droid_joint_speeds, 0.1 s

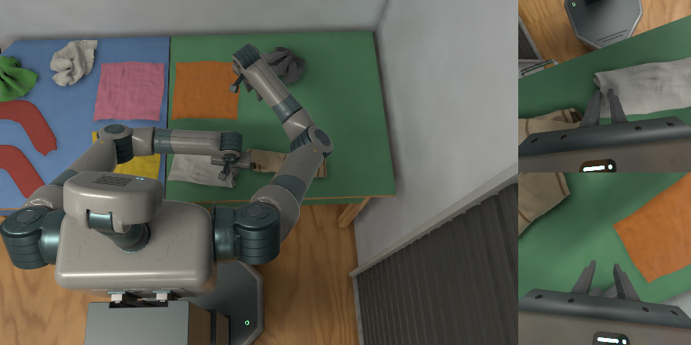R joints 48 26 -48 82 42 -99 -99, 687 -250 922, 10 -10 -99, 71 71 0, 43. L joints 52 -6 -94 85 52 -90 -97, 416 -162 833, 1 4 -100, 17 98 4, 19. Torso joints 875. Base. Camera -133 -239 2357, 34 -1 -94, -2 -100 1

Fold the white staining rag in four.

[0.00, 0.00, 0.00, 0.00, 0.00, 0.00, 0.00, 0.67, 0.01, 0.01, -0.01, 0.01, 0.00, -0.02, 0.00, 0.87, 0.000, 0.000, 0.000, 0.00]
